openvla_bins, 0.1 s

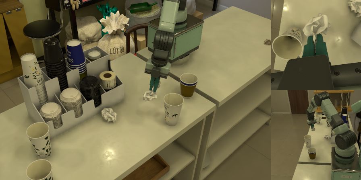R 78 -10 1303, -14 82 56, -95 -28 16, 6. Camera 1032, 0 -77 -63

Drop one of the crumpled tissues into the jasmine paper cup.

146 125 131 132 123 114 17
